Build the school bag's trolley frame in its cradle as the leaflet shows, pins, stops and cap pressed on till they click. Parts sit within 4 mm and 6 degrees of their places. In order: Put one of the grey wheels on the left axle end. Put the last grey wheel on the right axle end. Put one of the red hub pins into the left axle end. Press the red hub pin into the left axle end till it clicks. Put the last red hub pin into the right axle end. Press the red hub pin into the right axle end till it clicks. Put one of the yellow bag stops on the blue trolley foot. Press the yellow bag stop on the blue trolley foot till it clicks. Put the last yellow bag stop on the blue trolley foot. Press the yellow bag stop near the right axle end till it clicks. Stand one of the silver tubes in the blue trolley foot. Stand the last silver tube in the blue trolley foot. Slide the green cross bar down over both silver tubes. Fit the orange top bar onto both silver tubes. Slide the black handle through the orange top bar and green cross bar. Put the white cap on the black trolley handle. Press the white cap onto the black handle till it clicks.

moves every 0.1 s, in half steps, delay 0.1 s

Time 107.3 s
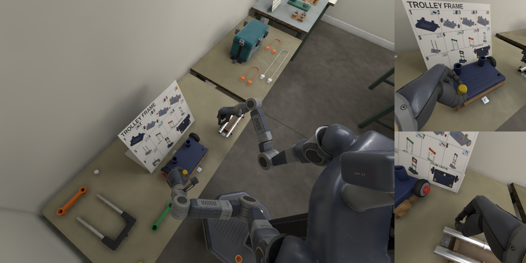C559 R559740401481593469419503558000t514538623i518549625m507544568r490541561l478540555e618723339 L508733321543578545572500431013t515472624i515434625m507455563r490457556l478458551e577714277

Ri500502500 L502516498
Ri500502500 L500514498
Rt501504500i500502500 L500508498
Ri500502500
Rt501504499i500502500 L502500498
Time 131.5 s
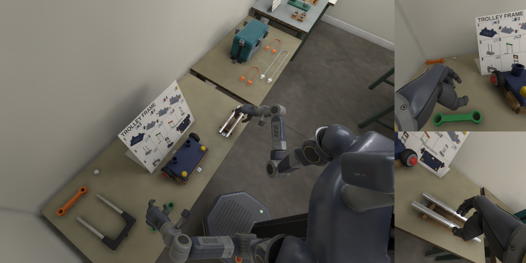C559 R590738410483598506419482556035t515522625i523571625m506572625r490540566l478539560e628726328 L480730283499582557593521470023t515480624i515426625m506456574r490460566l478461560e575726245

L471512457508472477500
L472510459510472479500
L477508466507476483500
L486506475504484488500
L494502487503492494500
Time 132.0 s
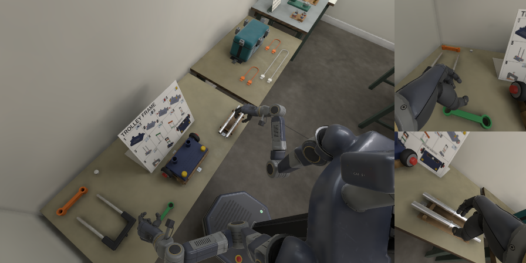C559 R590738410483598506419482556035t515522625i523571625m506572625r490540566l478539560e628726328 L472733272500577563600503497023t515480624i515426625m506456574r490460566l478461560e568724255

hold
L500498498
hold
R500502500
R500516500
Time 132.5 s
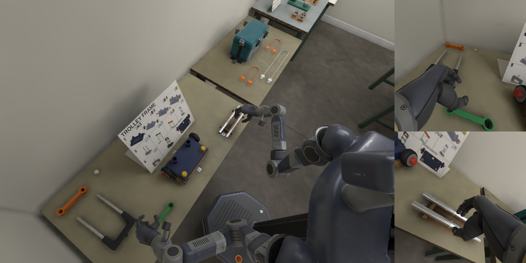C559 R590738410483598506419482556035t515522625i523571625m506572625r490540566l478539560e628726328 L471733270499576564600500500023t515480624i515426625m506456574r490460566l478461560e567724256

R498530500
R496534501
R496536501
R496536499500498498500
R496534499
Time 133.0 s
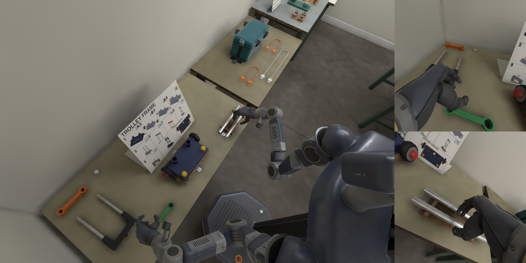C559 R590745411482598505419482556035t515522625i523571625m506572625r490540566l478539560e629726325 L471733270499577564600500500023t515480624i515426625m506456574r490460566l478461560e567724256

R498520500
hold
hold
Rt500506500i500497500m500495500
Rt500507500i500496500
Rm500495500
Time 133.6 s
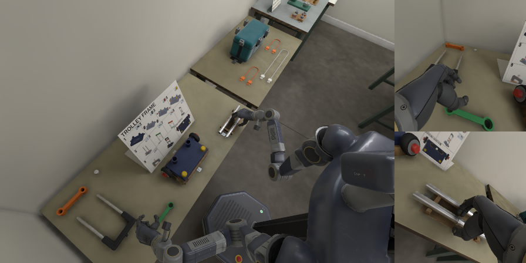C559 R589750411483598505418483555033t515523625i523571625m506571625r490540566l478539560e630726324 L471733270499577564600501500023t515480624i515426625m506456574r490460566l478461560e567724256

Rt500506500i500496501m500495500
Rt500505500i500496500m500495500
Rt500505500i500495500m500495500
Rt500500499i500494500m500499500
Rt500504499i500499500m500498499
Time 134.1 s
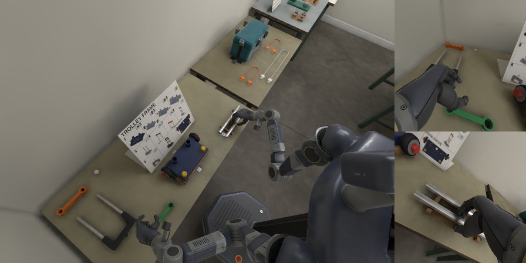C559 R589750411483598505418483555019t515530625i524565626m506564626r490540566l478539560e630726324 L471733270499577564600500500023t515480624i515426625m506456574r490460566l478461560e567724256

Rt501509497i500498499m500496498r500500498l501500498
Rt501514496i499497498m500495497r500500497
Rm500495498l501501497
Rt501511497i499495499r500500497
Rr500500497l501500497
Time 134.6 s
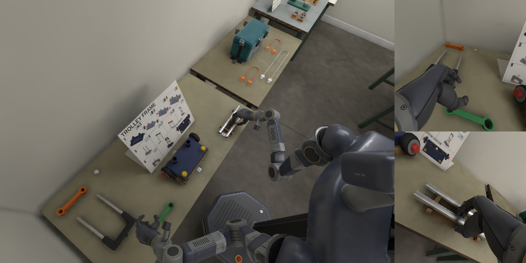C559 R589750411483598505418483555017t515532624i523564625m507564625r490540563l479539557e630726324 L471733270499577564600501500023t515480624i515426625m506456574r490460566l478461560e567724256

Rl500500498
Rm499494498r500500497l500500498
R500494498502500500500l500500498 L503498505
R495468495504500499500 L507494530500508500500
R486438489509500495500r500501497l500501498 L514488559498516500500
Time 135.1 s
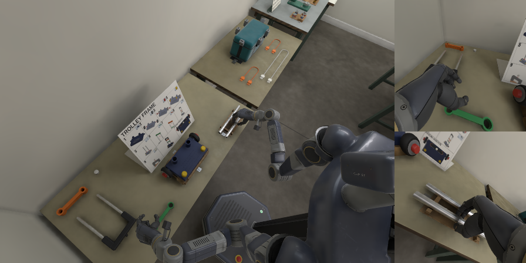C559 R589749411484598506418483555017t515531624i523564626m506563625r490540560l479540554e630726324 L472733272500577564600501500023t515480624i515426625m506456574r490460566l478461560e567724256

R469426477518498491500 L519482582498522498500
R453428466527496484500 L519480592500524498500e490488535
R442436458534496481500r500501499l500501499 L521480595500526500500e490486537
R439444455534496481500 L521478595500526500500e488486535
R437452455534496481500 L521478595500526500500e486484536
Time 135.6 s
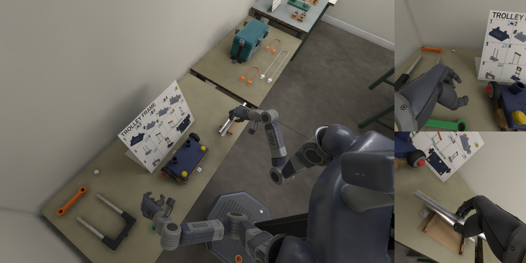C559 R577731404496596528415482549017t515531624i523564626m506563625r490541557l478541552e632726321 L477729295515577562597500478023t515480624i515426625m506456574r490460566l478461560e565722262

R435454455534496481500r499501499l500501499 L521478593500526500500e485482538
R435456455534496481500 L519482582500522500500
R435456455533496483500 L515486565502518500500
R435456453534496481500 L508492536502510500500
R435458453534496481500 L503496509
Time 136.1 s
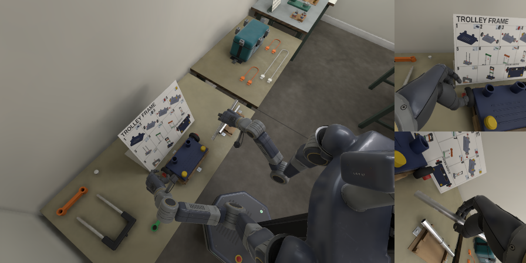C559 R560718392510582557410483540017t516531624i523564626m506563625r490542556l478542551e632726323 L482724317527577558591500458023t515480624i515426625m506456574r490460566l478461560e562717271

R435460453534496481500
R435460455534496481500
R435462455534496481500
R435462455534496481500t499510497r500501500
R435464455534496481500
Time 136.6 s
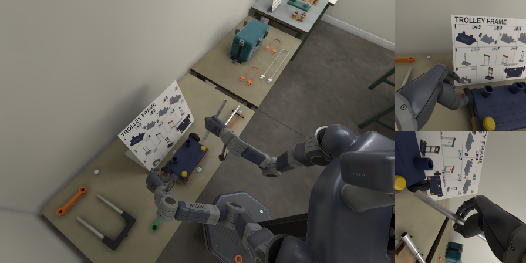C559 R541706380520557580406489532017t516531624i523564626m506563625r490542556l478542551e619725329 L482724318527577558591500458023t515480624i515426625m506456574r490460566l478461560e562717271

R435464455534496481500 L502498498
R435466455534496481500
R432470456534496481500
R432476456534496481500
R435484455531494483500
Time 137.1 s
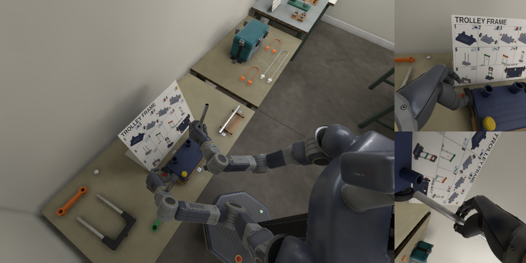C559 R522696369525524594404497526017t515531624i523564626m506563625r490543556l478542551e602719331 L482724317527577558591500458023t515480624i515426625m506456574r490460566l478461560e562717271

R449504463525496486500
R466520476516498490500
R484516489509498495500
hold
hold
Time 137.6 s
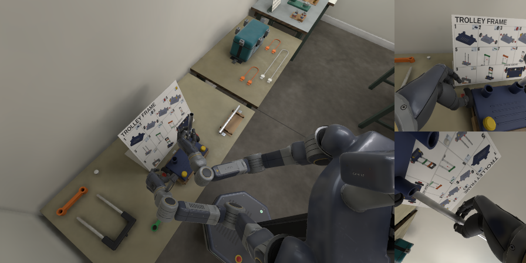C559 R511697362524504597403502524017t515531624i523564626m506563625r490543556l478542551e594715330 L482724317527577558591500458023t515480624i515426625m506456574r490460566l478461560e562717271

hold
hold
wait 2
L504500503
hold
hold
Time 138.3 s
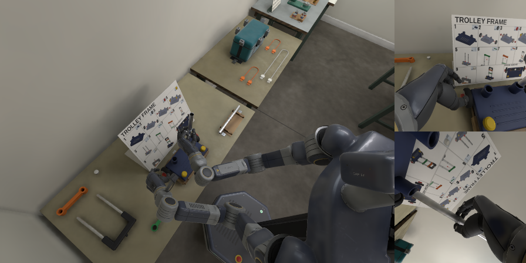C559 R512697362524505597403502523017t515531624i523564626m506563625r490543556l478542551e594715330 L482724318527577558591500458023t515480624i515426625m506456574r490460566l478461560e562717271

hold
R502502500498500500500
R502506500496500501500
R502510500
R502510500
R504510501
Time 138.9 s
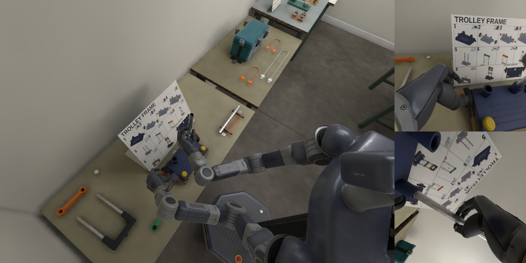C559 R512699362524507597403502523017t515531624i523564626m506563625r490543556l478542551e594715330 L482724318527577558591500458023t515480624i515426625m506456574r490460566l478461560e562717271

R504510499
R502506498
Rt501510498i499494498m500495499
hold
hold
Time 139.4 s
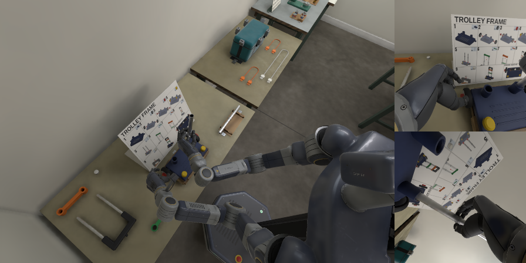C559 R512701362523507597403502523017t515531624i523563625m506563626r490543556l478542551e595716330 L482724318527577558591500458023t515480624i515426625m506456574r490460566l478461560e562717271

R502522500
R502542500
R504538501
R504522501
R502510500
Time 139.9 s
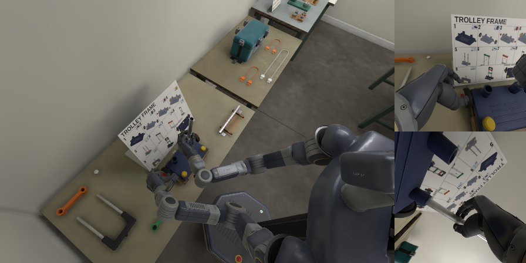C559 R512708362523507597403502523017t515531625i523563625m506563626r490543556l478542551e597717330 L482724318527577558591500458023t515480624i515426625m506456574r490460566l478461560e562717271

hold
R502500498
hold
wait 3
R504500503
hold
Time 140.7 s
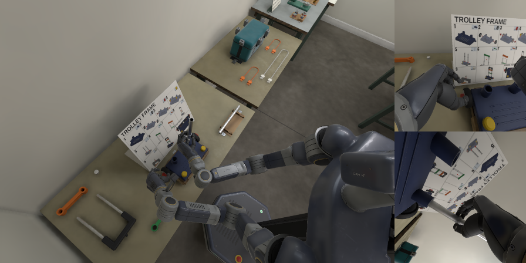C559 R512709362523507597403502523017t515531625i523563625m506563626r490543556l478542551e597717330 L482724318527577558591500458023t515480624i515426625m506456574r490460566l478461560e562717271

R502500500
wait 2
Rt500506498i500498499m500498499
Rt501500500i500500501m500499500
Rt500498500i500502500m500502500
Rt500497500i500503500m500503500
Rt500496500i500504500m500504500
Rt500492500i500508500m500508500r500499502l500499501
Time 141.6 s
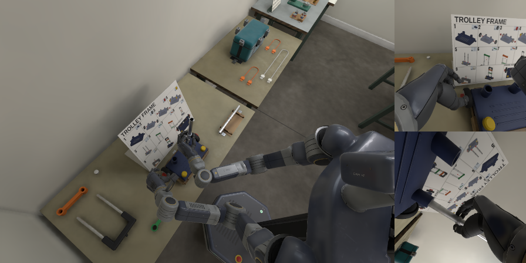C559 R512709362523507597403502523021t515528625i523565625m506564626r490543556l478542551e597717330 L482724318527577558591500458023t515480624i515426625m506456574r490460566l478461560e562717271

Rt500494500i500505500r500500504l501498505
Rm500504500r500499505l500499503
Rr500499503l501498505
Rt501500500r500497504l500500503
R500498490r500499504
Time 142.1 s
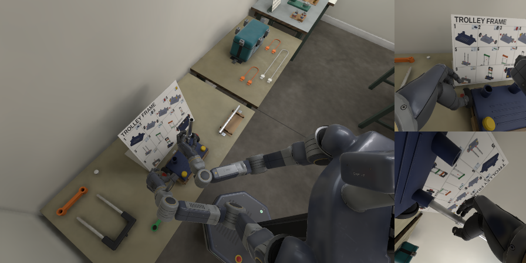C559 R512709362523507597403502523035t514522625i523571625m506572626r490542561l478540555e597717330 L482724318527577558591500458023t515480624i515426625m506456574r490460566l478461560e562717271

R496496475r500499504l500500502
R494496464
R492496462r500500502
R494496473l501500501
R500498488i501500500
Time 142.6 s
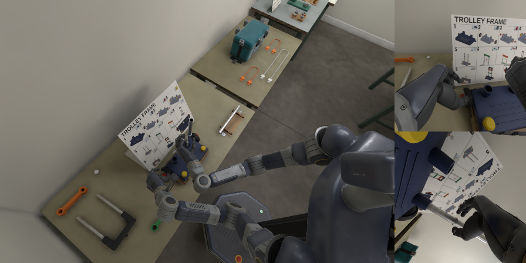C559 R510709356523507597403502523035t515522625i523571625m506572626r490540565l478540558e594716328 L482724318527577558591500458023t515480624i515426625m506456574r490460566l478461560e562717271

hold
Rl500499501
hold
hold
hold
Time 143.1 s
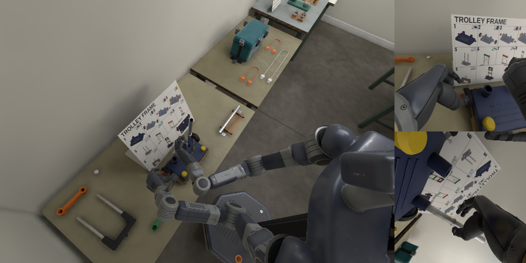C559 R510709354523507597403502523035t515522625i524571625m506572626r490540566l478539560e593715327 L482724318527577558591500458023t515480624i515426625m506456574r490460566l478461560e562717271

hold
L496494465508492503500
R505498497498500500500 L488488429515484505500
R525498486489502504500 L483486408519480505500
R546498479480502511500 L480488399519478505500e512516467
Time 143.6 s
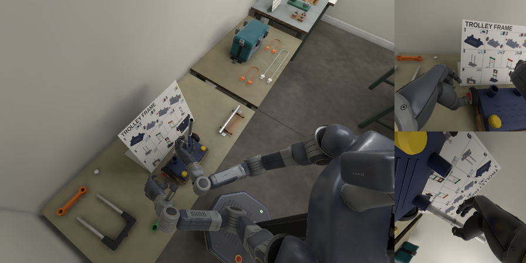C559 R511709354524509597403502524035t515522625i524571625m506572626r490540566l478539560e593715327 L480722308521573566594505465023t515480624i515426625m506456574r490460566l478461560e563719268

R561500488475504516500 L481492397519478505500e509512471
R564504503471504517500 L481496397517476505500e506510475
R564510519469504517500 L480506399510476500500
R562512531469506517500 L483516408503478494500
R560514541471506517500 L487532435490484488500
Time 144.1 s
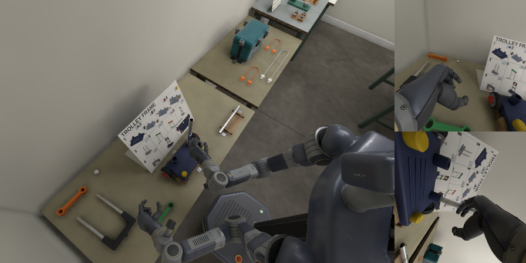C559 R527711353523537590404494527035t515522625i524571625m506572626r490540566l478539560e605721327 L473722280503563578599510488023t515480624i515426625m506456574r490460566l478461560e565723260

R559516548471504517500 L492546462476488484500
R555520556469504517500 L496544477474488487500
R557520560469506517500 L497536483477488494500
R556520564470506519500 L499518492484492499500
R555522568470504519500
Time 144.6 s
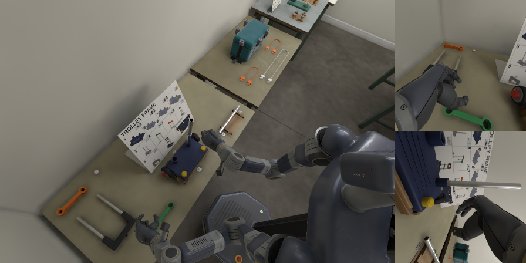C559 R542718368518565573407487534035t515522625i524571625m506572626r490540566l478539560e622726327 L471733270501576565600499500024t515480624i515426625m506456574r490460566l478461560e565723258

R555522570471504517500 L502500500
R555522572471504517500
R555524572471504517500
R555524570469504517500
R555524570468504519500
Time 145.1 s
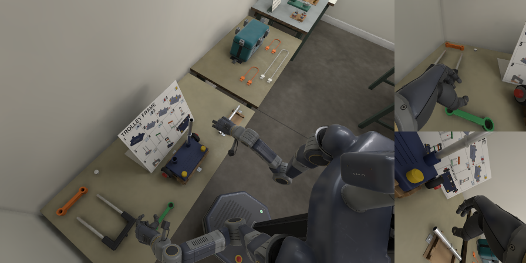C559 R557725387508586551411483542035t515522625i524571625m506572626r490540566l478539560e634727322 L471734270500577564600500500024t515480624i515426625m506456574r490460566l478461560e566723257

R555524570470504519500
R555526570469504517500
R553524570469502517500
R553524570468502519500
R553524570470504519500
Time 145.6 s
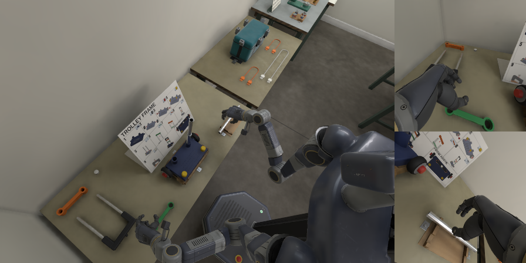C559 R571733406494597523415482550035t515522625i524571625m506572626r490540566l478539560e630727324 L471734270500577564600500500024t515480624i515426625m506456574r490460566l478461560e566723257

R547522561475504516500 L502498498
R537518547480502511500
R522508524489502506500
hold
R500498498
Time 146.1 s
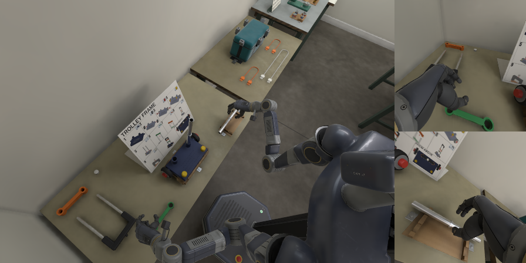C559 R580738418483598505419483556035t515522625i524571625m506572626r490540566l478539560e623725335 L471733271500577564600500500024t515480624i515426625m506456574r490460566l478461560e566723257

hold
hold
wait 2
R498500498
hold
hold
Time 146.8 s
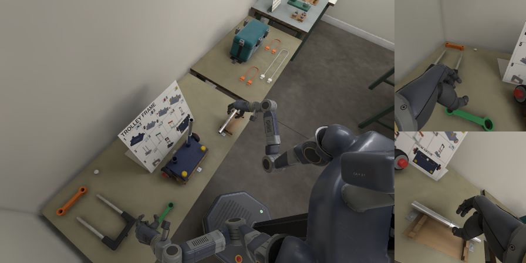C559 R580738417483598506419483556035t515522625i524571625m506572626r490540566l478539560e623725335 L471733270500577564600500500024t515480624i515426625m506456574r490460566l478461560e566723257

hold
R500514500
R498530500
R498536500
R498536500
R496536499
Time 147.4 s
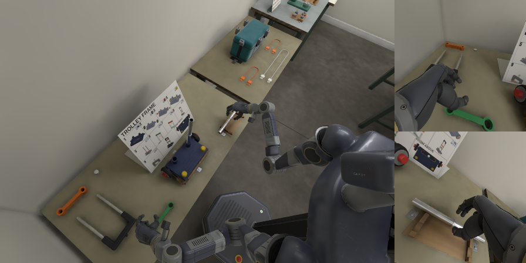C559 R579743418483598505419483556035t515522625i524571625m506572626r490540566l478539560e624725333 L471733270500577564600500500024t515480624i515426625m506456574r490460566l478461560e566723257

R496534499
R498520500
hold
hold
Rt500506500i500496500m500495500
Rt500507500i500495500m500494500
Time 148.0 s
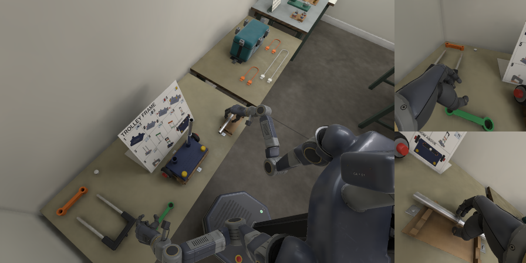C559 R578750418483598506419483556035t515522625i524571625m506572626r490540566l478539560e625726331 L471733270500577564600500500024t515480624i515426625m506456574r490460566l478461560e566723257

Ri500495500m500494499
Rt500506499i500495500m501494499
Rt500505500i500495500m501494500
Rt500505500i500495500
Rt500499500i500494500m500501500
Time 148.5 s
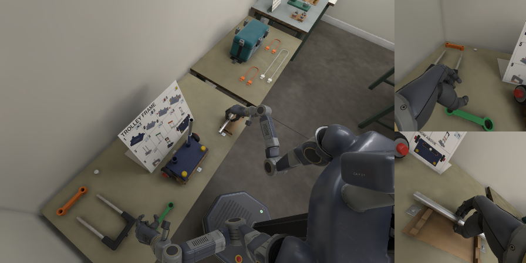C559 R578750418483598506419483556020t515529625i524564626m507564626r490540566l478539560e625726331 L471733270500577564600500500024t515480624i515426625m506456574r490460566l478461560e566723257

Rt500505498i499498499m499498498r500500499
Rt500510497i499497499m499496498r500500497l501501498
Rt501512496m500495498
Rt500508498m500496499r500500497l501501497
Ri499497499r500500497
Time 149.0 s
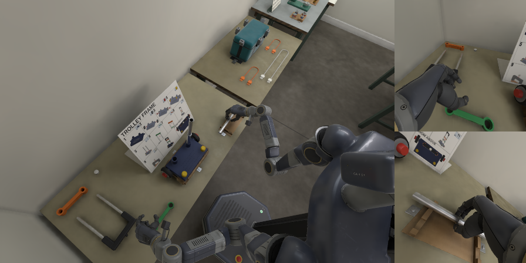C559 R578750418483598506419483556018t515530624i524563626m506563625r490540564l479540558e625726331 L471733270500577564600500500024t515480624i515426625m506456574r490460566l478461560e566723257

Rl500500498
Rr500500497l500500498
hold
R500494498r500501497l500501498 L502498500500502500500
R497468491502498500500 L510498514500510500500
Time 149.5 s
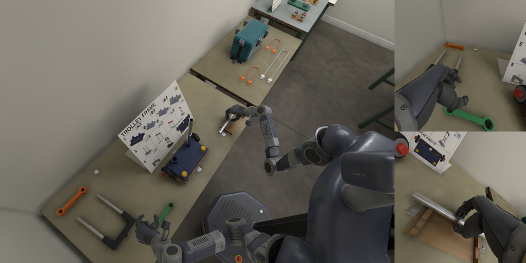C559 R578750418483598506419483556018t515530624i523563626m506563625r490540560l479540555e625726331 L471733270500577564600500500024t515480624i515426625m506456574r490460566l478461560e566723257

R491440482509496497500 L519500530500520500500
R479430458519494495500r500501499l500501498 L528500541500528500500
R467434432528492492500t501508498i500496499r500501499 L533498546502534500500
R461438420532490491500t501509498m500495498r500501498 L534498548502534500500
R459440418534490490500t501510497 L532500548500534500500e489494516
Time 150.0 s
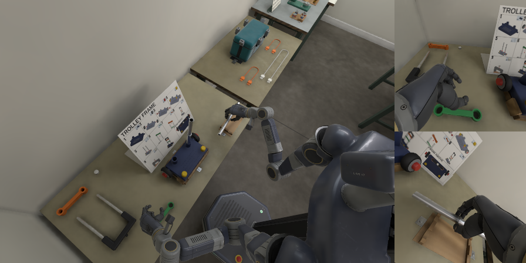C559 R573734407487597521415478548018t515530624i524563626m506563625r490542558l478542552e628726326 L478733281515577562597500477024t515480624i515426625m506456574r490460566l478461560e565723257

R459442418534490490500r500501498l500500499 L528500541500530500500
R459444420534488490500 L521498532500522500500
R457446420534488490500i499495498 L511498516500510500500
R454446421534488490500
R452450425532490489500
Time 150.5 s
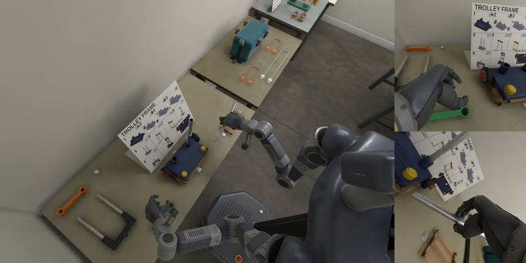C559 R561718386492586551408474531017t515530624i524562625m506563625r490543556l478542551e639726318 L484733289527577558591500458024t515480624i515426625m506456574r490460566l478461560e563722260

R447454428534490492500
R445458430534488492500
R441462431534488490500
R436466434534490490500
R431470438534490490500
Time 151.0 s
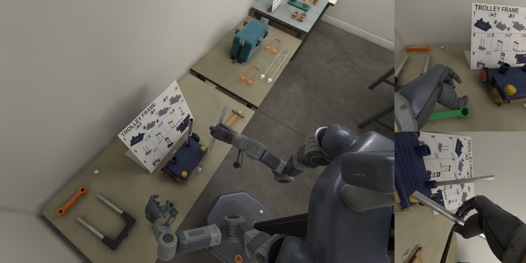C559 R545706367493566575404476512017t515530624i524562625m506563625r490543556l478542551e634727323 L484733289527577558591500458024t515480624i515426625m506456574r490460566l478461560e563722260

R427474441534490490500
R424476443534488490500
R420480446534488490500
R418484448534488490500 L504498501500502500500
R415484449534488492500
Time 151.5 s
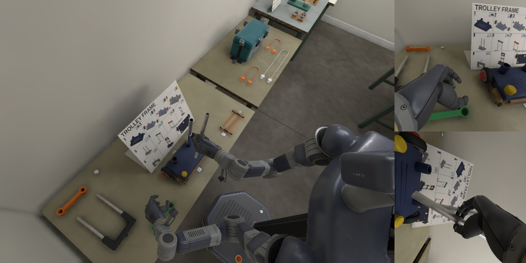C559 R523699352490539591401485496017t515530624i524562625m506563625r490543556l478542551e616725328 L484733289527577558591500458024t515480624i515426625m506456574r490460566l478461560e563722260

R413486451534488492500
R413486451534488492500
R419488452532488491500
R439504465526490492500
R461518477517494495500
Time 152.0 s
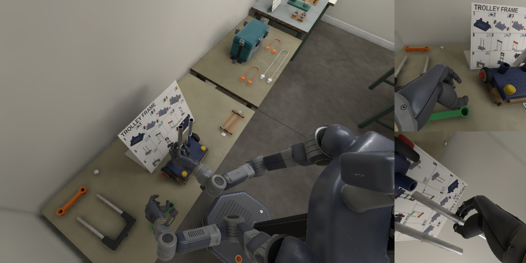C559 R499694339483510598402497483017t515530624i524562625m506563625r490543556l478542551e598718327 L484733289527577558591500457024t515480624i515426625m506456574r490460566l478461560e563722260

R484514489
Rt501508498i499497499
R502500502500498500500t500507499m500496499l501500500
R504500503r500500501
Rl501500501
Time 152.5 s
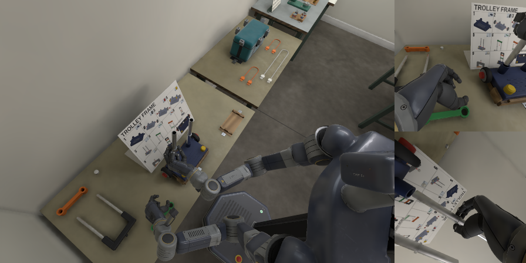C559 R495697337481505598402500481018t516530624i524563625m507563625r490543556l478542551e595716327 L484733289527577558590500457024t515480624i515426625m506456574r490460566l478461560e563722260

Ri500497500
R502500502504500503500
R504502503508500503500
hold
R504500501502500500500
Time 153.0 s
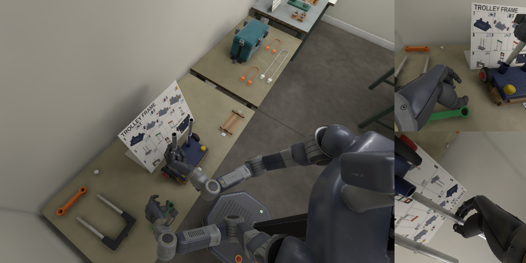C559 R495697337480501598402499480018t515530625i524563626m507563626r490543557l478542552e596717327 L484733289527577558590500457024t515480624i515426625m506456574r490460566l478461560e563722260

R502498500
hold
hold
hold
R504498503
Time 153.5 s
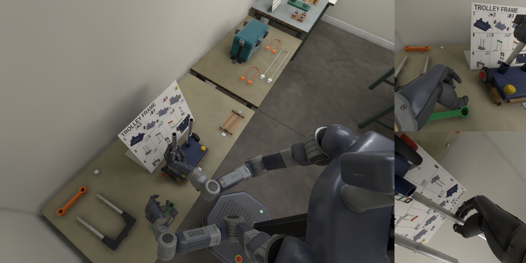C559 R495697337480501598402499480018t515530625i524563626m507563626r490543557l478542552e596717327 L484733289527577558590500457024t515480624i515426625m506456574r490460566l478461560e563722260

R506496503
hold
hold
hold
R502498498498500502500
R500498498496500501500
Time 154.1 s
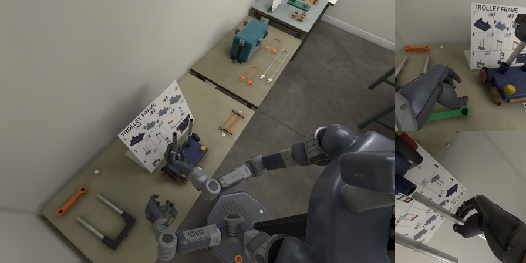C559 R496697337480501598402499480018t515530625i524563626m507563626r490543557l478542552e596717327 L484733289527577558590500457024t515480624i515426625m506456574r490460566l478461560e563722260

R500496498496500501500
R502498498
hold
hold
R502502500
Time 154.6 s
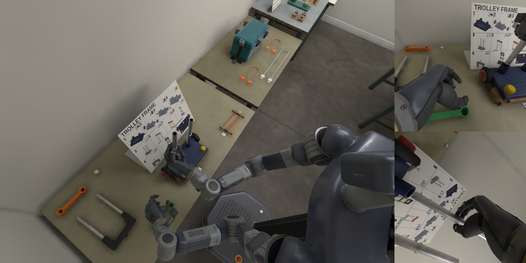C559 R495697337481503598402498481018t515530625i524563626m507563626r490543557l478542552e596717327 L484733289527577558590500457024t515480624i515426625m506456574r490460566l478461560e563722260

R502508498
R502512498498500498500
R504512501
R504510501
R502510500
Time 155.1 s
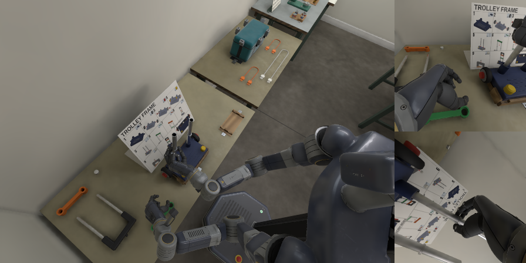C559 R495700337481504598402499481018t515530625i524563626m507563626r490543557l478542552e596717327 L484733289527577558590500457024t515480624i515426625m506456574r490460566l478461560e563722260

R502506500
Rt500509498m499495498
Rt500510497i499496498l500500499
Rr499500499
R502502500t500510497
